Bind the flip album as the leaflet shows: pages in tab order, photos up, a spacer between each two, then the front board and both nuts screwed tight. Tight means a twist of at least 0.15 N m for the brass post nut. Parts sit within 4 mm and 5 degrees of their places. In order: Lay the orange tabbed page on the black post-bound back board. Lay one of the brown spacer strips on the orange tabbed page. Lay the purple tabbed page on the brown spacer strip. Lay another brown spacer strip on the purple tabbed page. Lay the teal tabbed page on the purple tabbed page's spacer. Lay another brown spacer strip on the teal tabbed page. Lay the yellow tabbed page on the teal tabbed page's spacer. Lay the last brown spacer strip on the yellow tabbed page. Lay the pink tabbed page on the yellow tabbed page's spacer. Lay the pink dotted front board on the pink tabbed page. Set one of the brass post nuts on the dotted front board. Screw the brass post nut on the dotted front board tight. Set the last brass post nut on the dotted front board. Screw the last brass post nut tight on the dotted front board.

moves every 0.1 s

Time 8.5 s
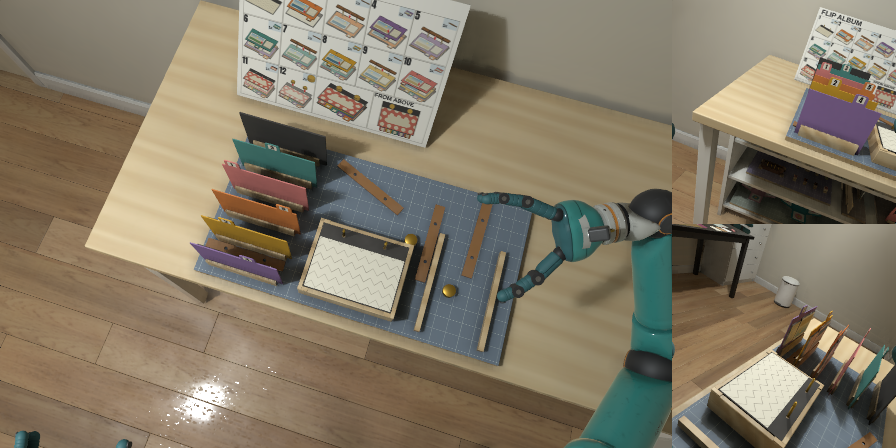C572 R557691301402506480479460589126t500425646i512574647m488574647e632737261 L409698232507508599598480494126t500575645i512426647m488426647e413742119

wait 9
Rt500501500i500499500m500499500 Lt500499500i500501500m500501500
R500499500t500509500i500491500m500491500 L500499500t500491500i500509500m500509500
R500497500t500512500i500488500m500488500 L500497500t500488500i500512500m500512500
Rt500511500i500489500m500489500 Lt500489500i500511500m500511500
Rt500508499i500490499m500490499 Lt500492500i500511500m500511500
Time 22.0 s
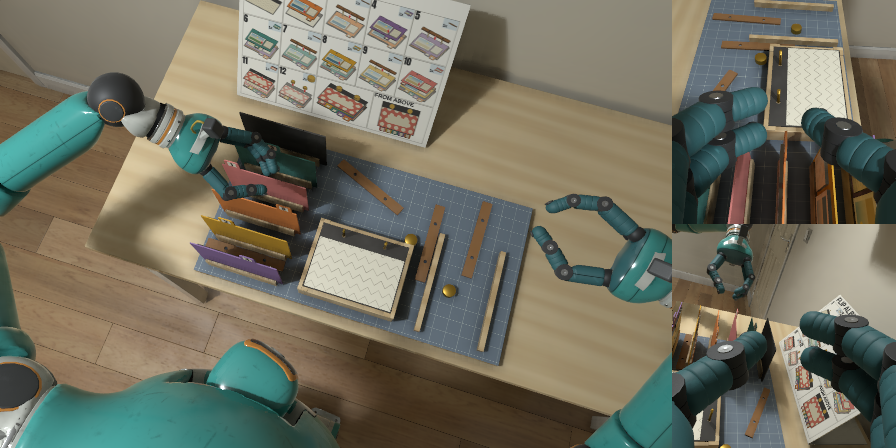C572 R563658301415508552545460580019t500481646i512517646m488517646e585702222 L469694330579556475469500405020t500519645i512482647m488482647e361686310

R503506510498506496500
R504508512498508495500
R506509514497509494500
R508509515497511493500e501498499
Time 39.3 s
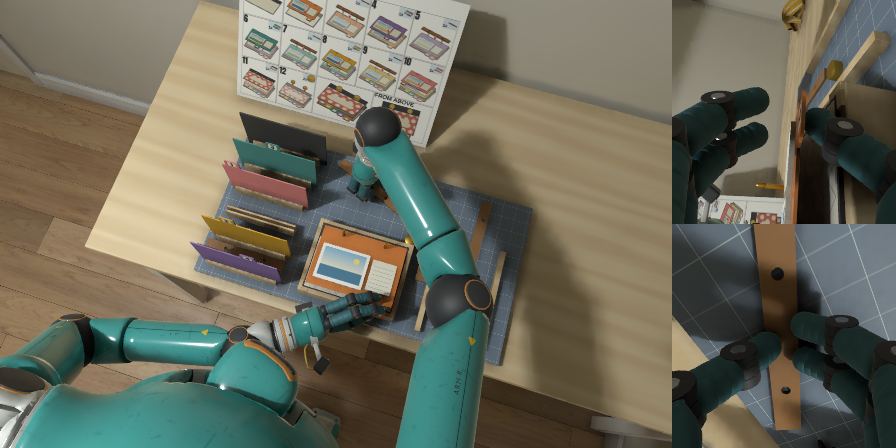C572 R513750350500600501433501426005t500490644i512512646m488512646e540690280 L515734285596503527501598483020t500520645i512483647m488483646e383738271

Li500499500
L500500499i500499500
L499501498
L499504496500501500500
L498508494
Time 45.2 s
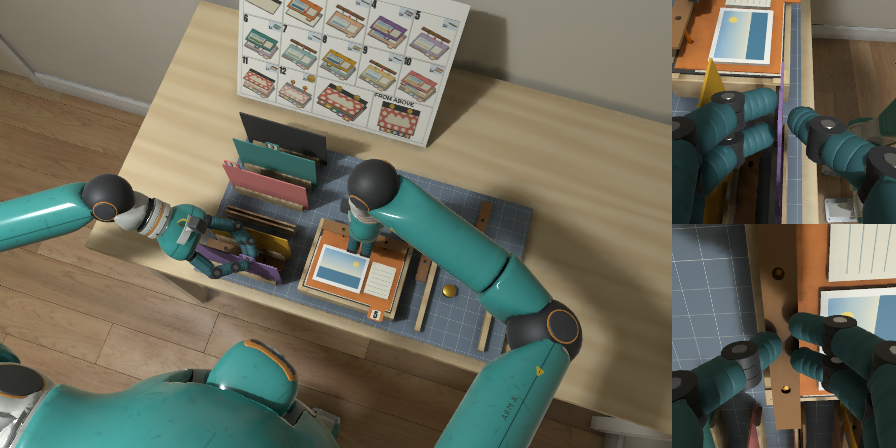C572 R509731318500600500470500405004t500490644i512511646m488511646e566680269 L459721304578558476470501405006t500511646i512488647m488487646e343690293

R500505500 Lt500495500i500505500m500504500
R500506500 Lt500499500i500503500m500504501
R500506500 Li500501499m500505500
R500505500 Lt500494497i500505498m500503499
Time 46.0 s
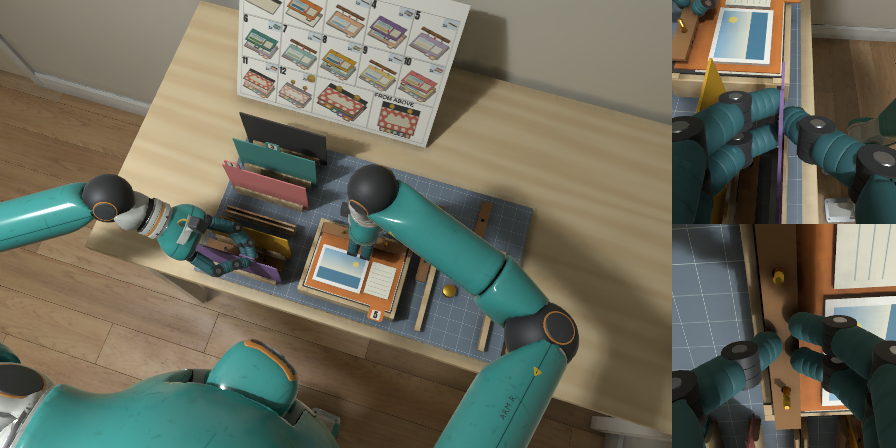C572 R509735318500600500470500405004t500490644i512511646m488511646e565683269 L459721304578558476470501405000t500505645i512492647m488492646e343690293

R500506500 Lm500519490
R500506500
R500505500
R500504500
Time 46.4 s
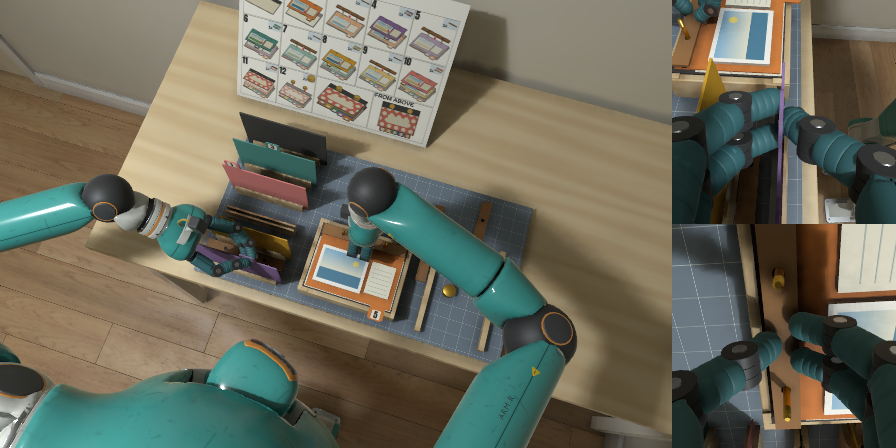C572 R509738318500600500470499405004t500490644i512511646m488511646e565684268 L459721304578558476470501405000t500505645i512492647m488492646e343690293

R500503500
hold
hold
hold
L500495500
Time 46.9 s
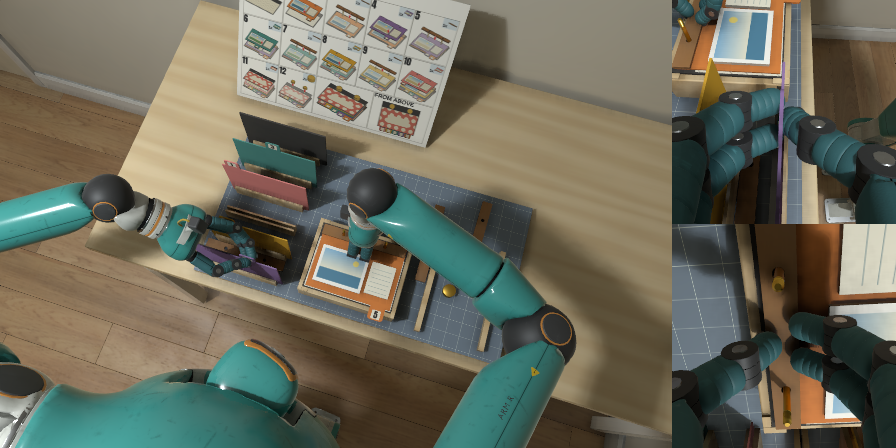C572 R509739318500600500470500405004t500490644i512511646m488511646e565684268 L459721304578558476470501405000t500505645i512492647m488492646e343690293

Rt500499500i500501500m500501500 L501488500
R500499500t500495501i500504501m500504501 L504479499
R500495500t500492501i500506501m500506501 L509473498
R500486500t500493501 L521471494502500499500
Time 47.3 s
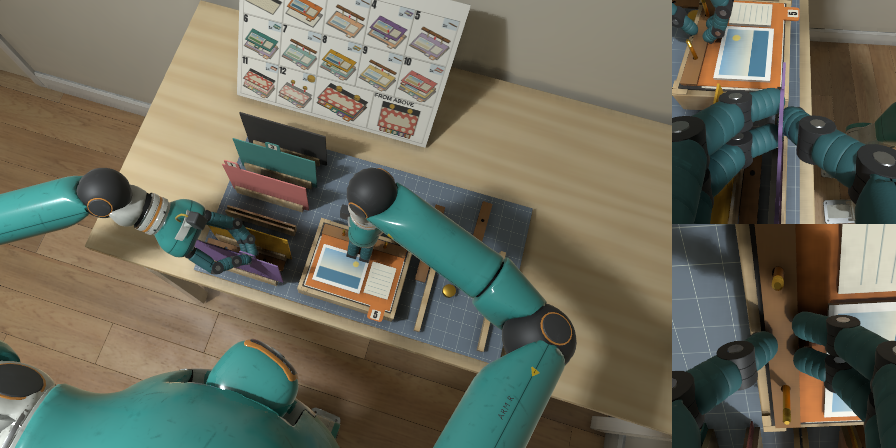C572 R509738318500600500470500405011t500486645i512514646m488514646e565684268 L461713304578558476470501405000t500505645i512492647m488492646e344687296

R503478500500499500500 L533471491
R511477501500496500500i500502500m500502500 L541471489503500499500
R522481502500492500500t500499500 L544471488503500499500
R537491502500488500500 L545472487504499499500
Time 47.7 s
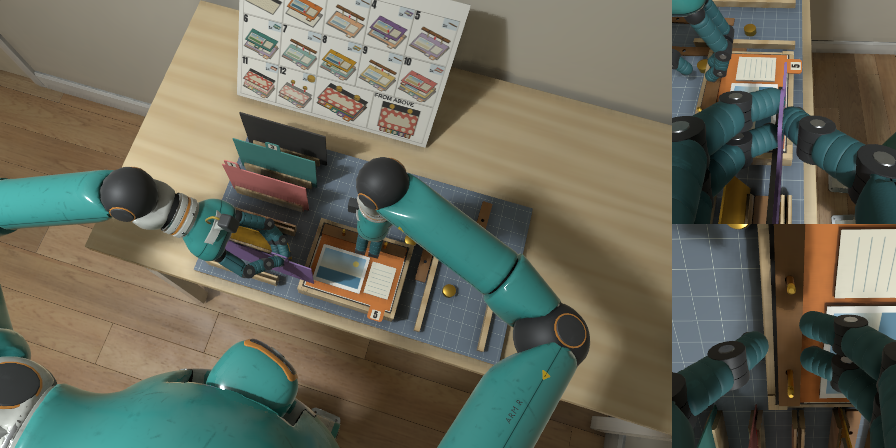C572 R514729318500600500476500403018t500482645i512517647m488517647e568678267 L477700299579558478469505405000t500505645i512492647m488492646e359686309

R548500503500484500500 L544474487504499499500
R552504504499482500500 L541478489506500498500
R551505504500481500500 L536484493508500497500
R544504503500480499500 L528493497511499496500
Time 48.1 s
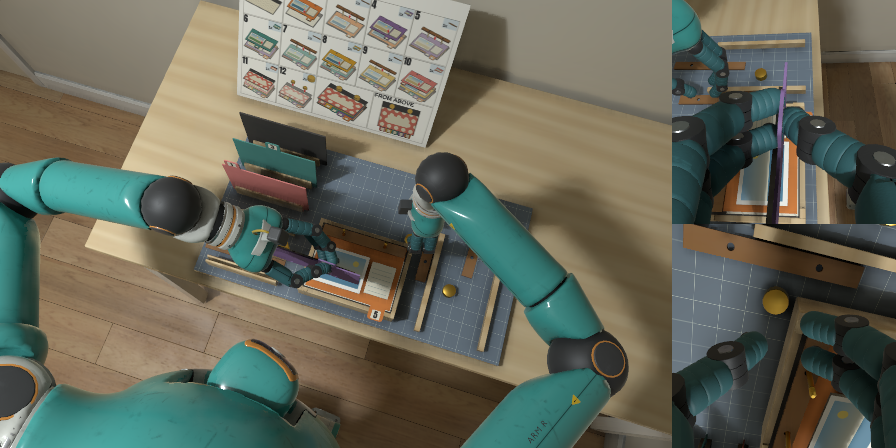C572 R532729320500600499498499400019t500482645i512518647m488518646e578676258 L493692294580558482470512406000t500505645i512492647m488492646e379683319

R535504502500480499500 L522500500513499495500
R524502502500481500500 L517506502516500494500
R515502501500481500500 L514510503518500493500
R510501501500481500500 L512512504518499493500
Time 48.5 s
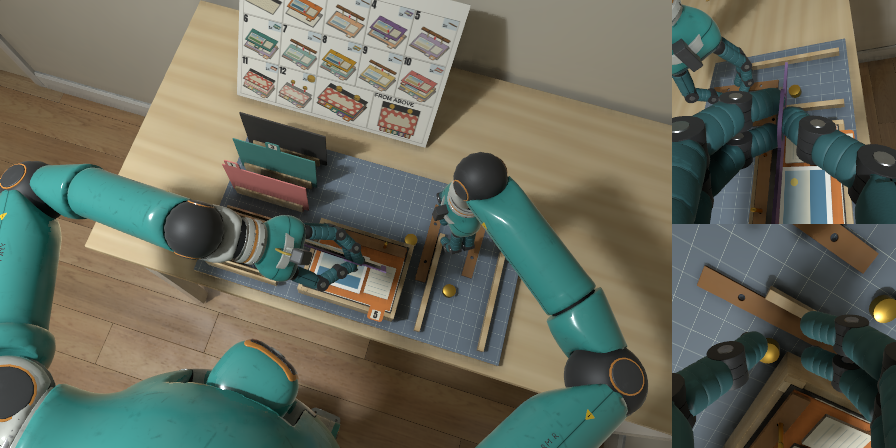C572 R547731321500600500530500405019t500482645i512518647m488518646e581674254 L503693295585553496472538412000t500505645i512492647m488492646e386687320

R508501501500481500500 L511513504518499493500
R507500501500481500500 L509515502518499493500
R507500500500481500500 L507517499518500494500
R507500500500481500500 L505518497519499494500
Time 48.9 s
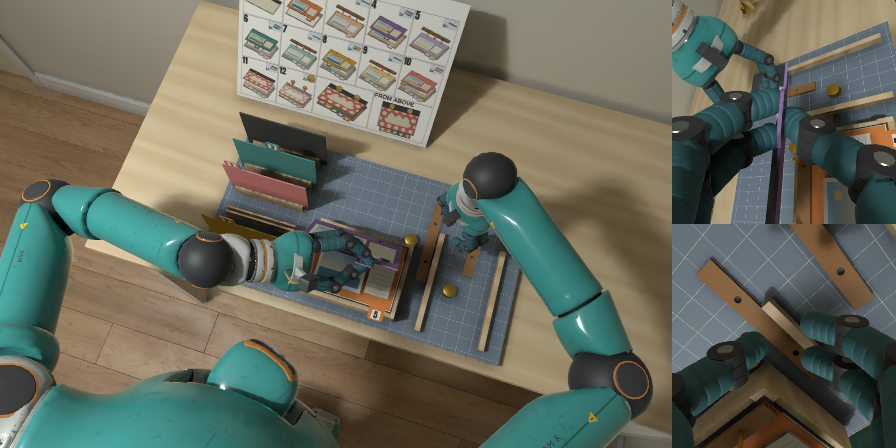C572 R550731321500600500556500417019t500482645i512518647m488518646e582673253 L507699296590543509478562425000t500505645i512492647m488492646e388697317

R507501501500481500500 L503519496519499493500
R507501501500481500500 L502520495518499493500
R507500500500481499500 L502520495518499494500t500475484m500520489
R507500500500481499500 L502520493519499494500
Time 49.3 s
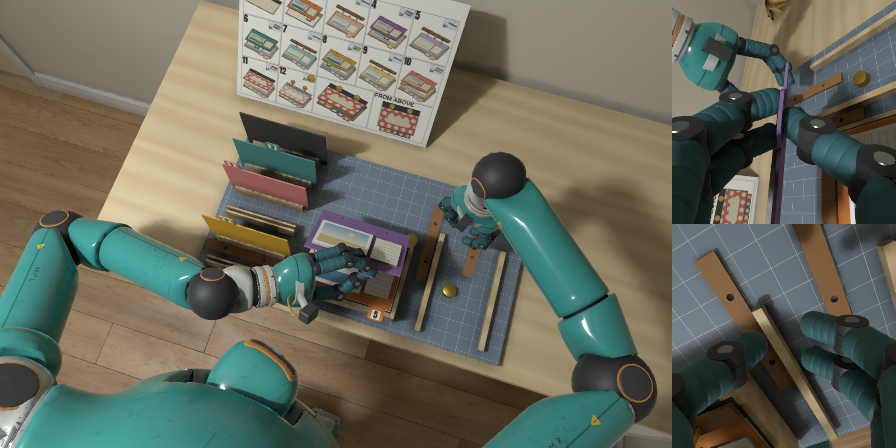C572 R553731321501600500577499437019t500482645i512518647m488518647e582673252 L509707294593529521487582444000t500505645i512492647m488492646e387711308

R507501501500481500500 L500521492519499494500
R508504501500483501500 L499523490518499494500e489529469
R510506500500485500500 L497524489518499494500e487528466
R512511500500489500500 L497523488518499494500
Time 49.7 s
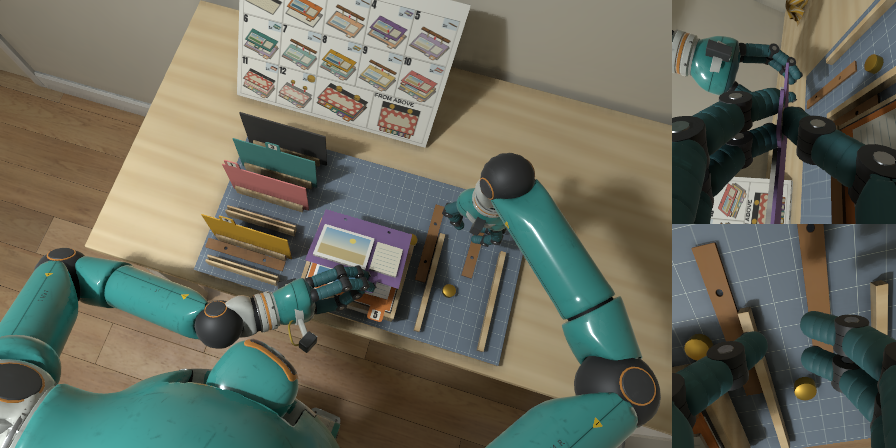C572 R557733322500600500591500459019t500482645i512518647m488518646e583672251 L508716290595513528496595468000t500505645i512492647m488492646e382724295

R514516501500492500500 L497522489517499494500
R516519501500495500500 L497517492513500496500
R516521501 L498511494508500498500
R512518501 L499505498504500499500
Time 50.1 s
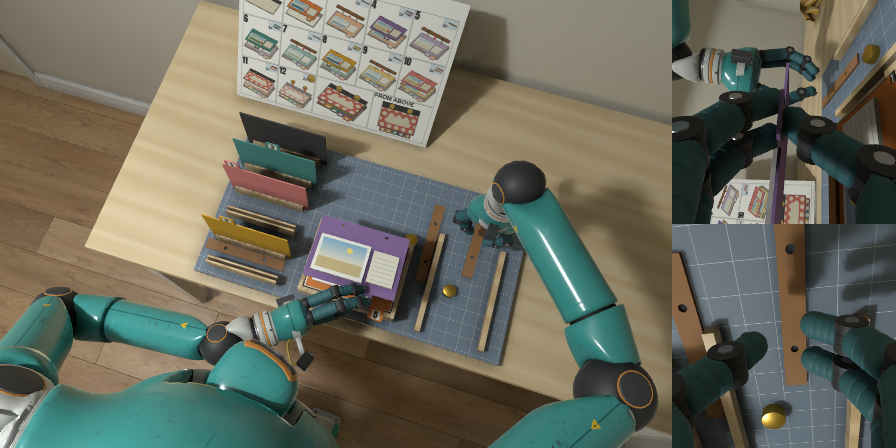C572 R563741322500600500594500467019t500482645i512518647m488518646e583675250 L507723286595502531503599487000t500505645i512492647m488492646e378732281

R508512500
R504505500
L500500500
hold
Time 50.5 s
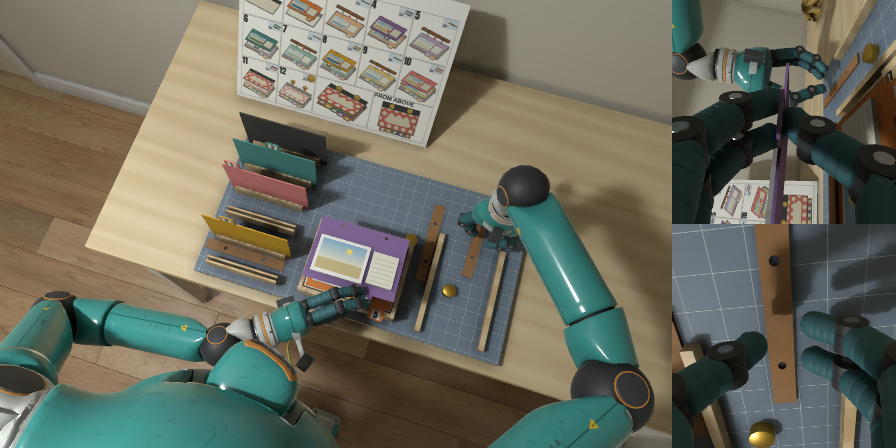C572 R565744322500600500594500466019t500482645i512518647m488518646e583677250 L507723286595501531503599488000t500505645i512492647m488492646e378732280

hold
L500501500
R500501501 L500502500
L500503500
R499502500 L500505500
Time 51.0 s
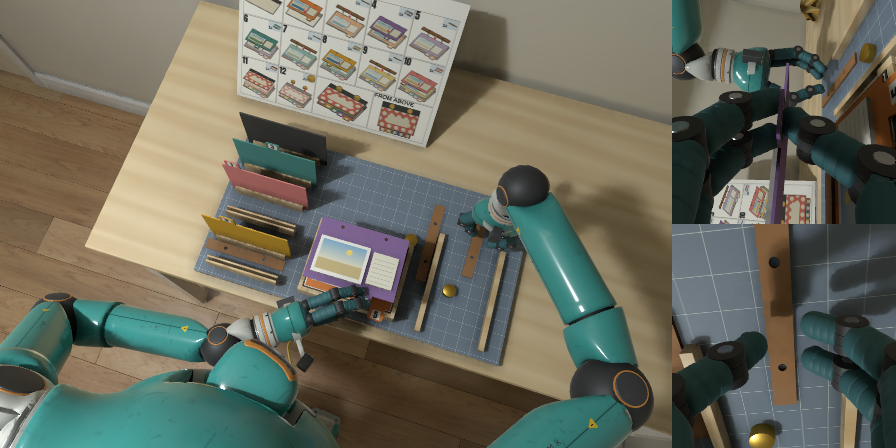C572 R565744322500600500594500466019t500482645i512518647m488518646e583677250 L507724286595501531503599488000t500505645i512492647m488492646e378733280

R499503500 L500505500
R499503500 L500505499500501499500t500476485i500522488
R500503501 L500506500
R500503501 L499506500
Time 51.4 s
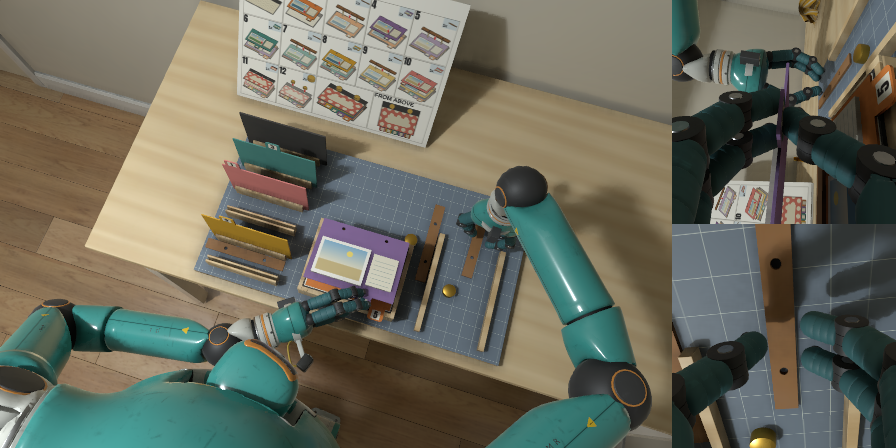C572 R565746323500600500594500466019t500482645i512518647m488518647e583678250 L507727286595500530504599488000t500505645i512492647m488492646e377734277

R499503501501500500500 L500505500
R499503500 L500505500
R500503500 L500505500
R500503501500500501500 L500506500
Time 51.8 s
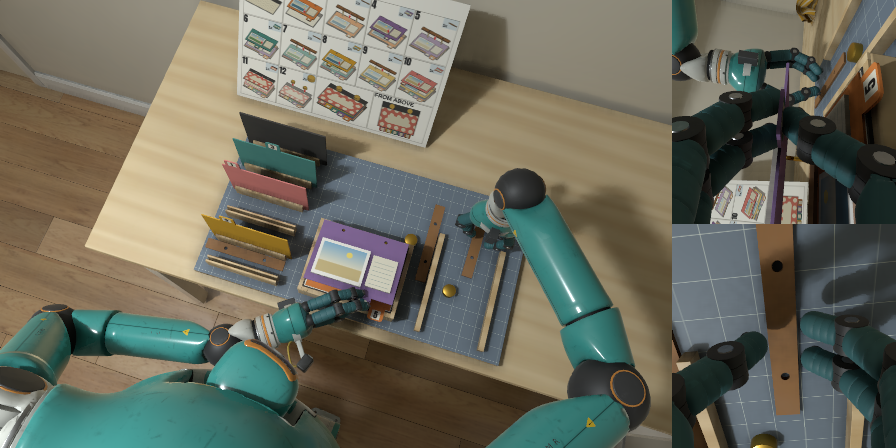C572 R565747323500600501594500466019t500482645i512518647m488518647e583678250 L507729286595500530504599488000t500505645i512492647m488492646e377735275

R499503501 L500506500
R500503500 L500506500
R500503500 L500505500
R500503500 L500506500
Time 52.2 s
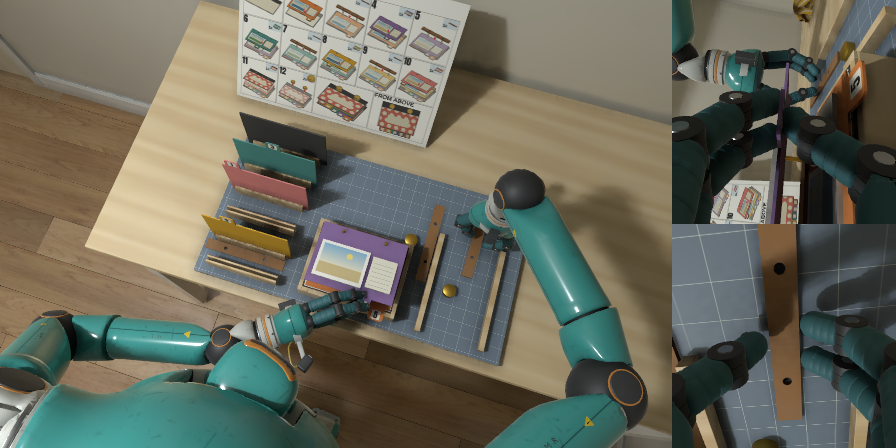C572 R564748323499600501594501466019t500482645i512518647m488518647e583679250 L507732286595500530504599488000t500505645i512492647m488492646e376736273

R500503500 L500506500
R500503500 L500505500e499500499
R500503500 L500504500
R500503501 L500504500
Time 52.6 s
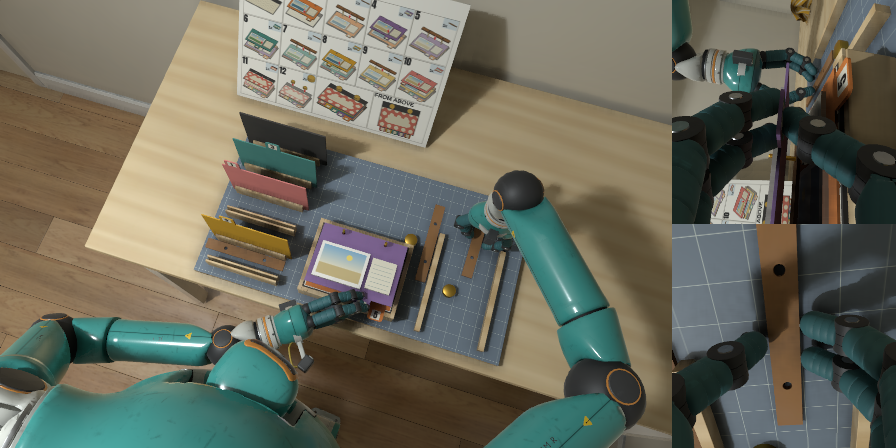C572 R565749323499600501594501466019t500482645i512518647m488518646e582679250 L507734286595500530504599488000t500505645i512492647m488492646e376736271

R500503500 L500503500
R500502500
hold
R500502500
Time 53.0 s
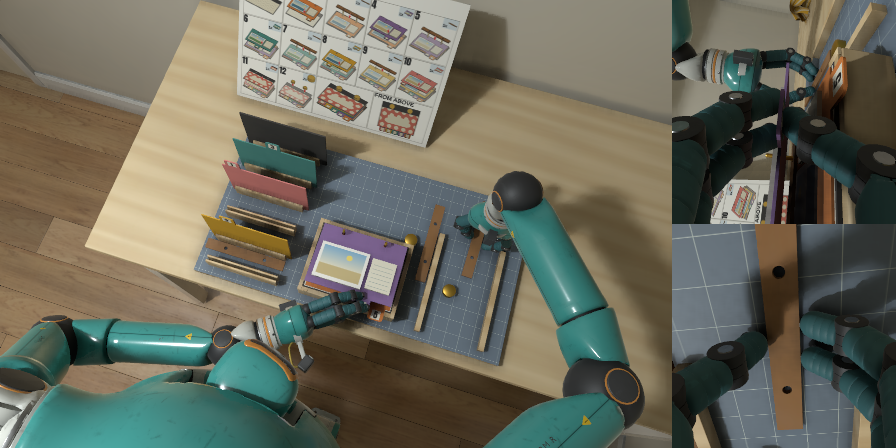C572 R565750323499600501594501466019t500482645i512518647m488518646e582680250 L507734286595500530504599488000t500505645i512492647m488492646e376736271

hold
hold
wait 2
Rt500504500i500495500m500496500 Lt500487494i500512495m500511495
Lt500501500i500501500m500501500
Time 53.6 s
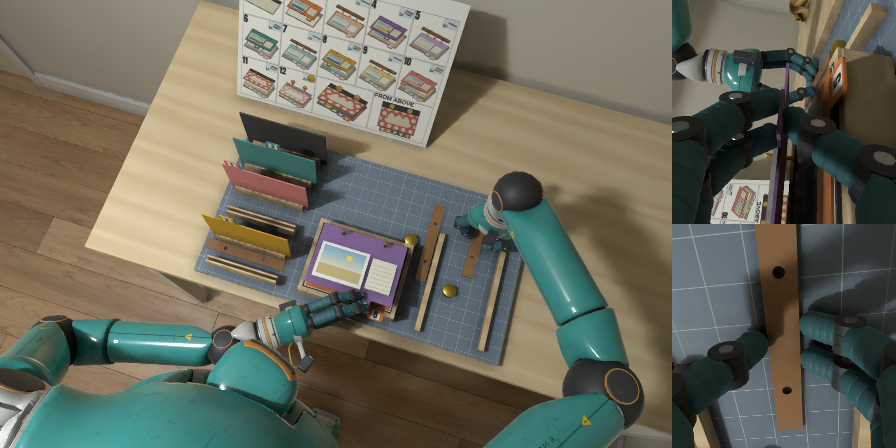C572 R565750323499600501594501466018t500482645i512517647m488517646e582680250 L507734286595500530504599488000t500505645i512492647m488492646e376736271

Rt500505500m500495500 Lt500501500i500499500m500499500
Rt500505500i500495500m500495500 Lt500502500i500497500m500497500
Rt500499500i500499500m500494500 Lt500503499i500496499m500496499
Lt500509499i500492499m500492499
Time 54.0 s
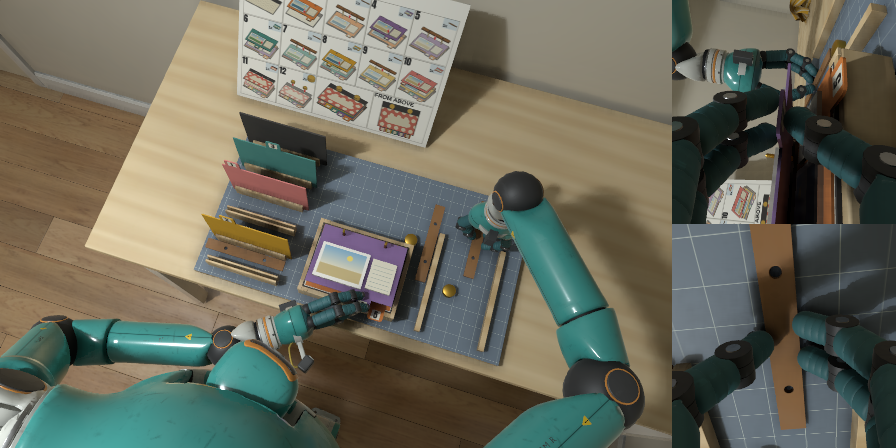C572 R565750323500600501594501466012t500485646i512513647m488516647e582680250 L507734286595500530504599488002t500509646i512489647m488490646e376736271

Ri500501499m500493499 Lt500511499i500492499m500492500
Rm500493499 Lt500508500i500495500
Rm500493499
Rm500492499 Lm500499501
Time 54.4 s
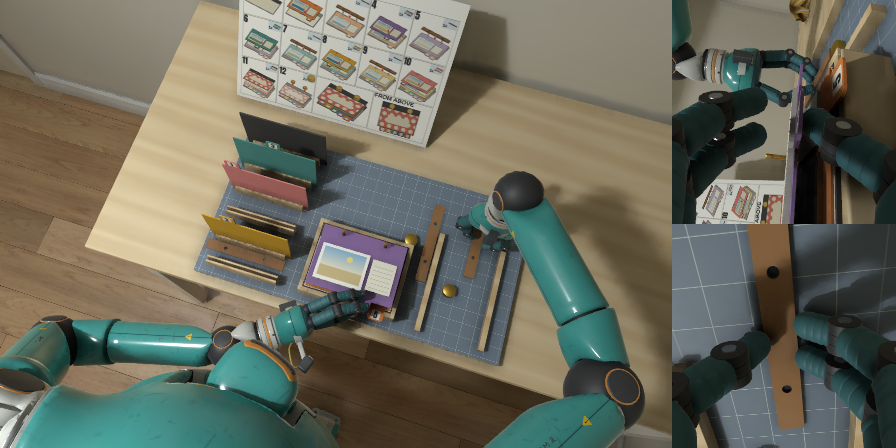C572 R565750323500600501594500466013t500483646i512514646m488514648e582680250 L507734286595500530504599488020t500519645i512482646m488482646e376736271

Rt500502499m500496498
Rt500505498i500497499m500494497
Rt500506498i500496499m500493497
hold
hold
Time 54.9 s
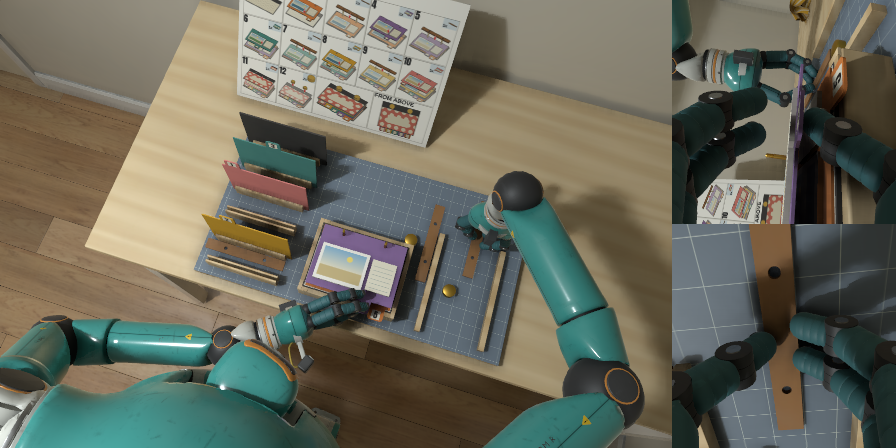C572 R565750323500600501594501466007t500487644i512511645m488512647e582680250 L507734286595500530504599488020t500519645i512482646m488482647e376736271

L499500499
L499502498
L498506495
L498508493
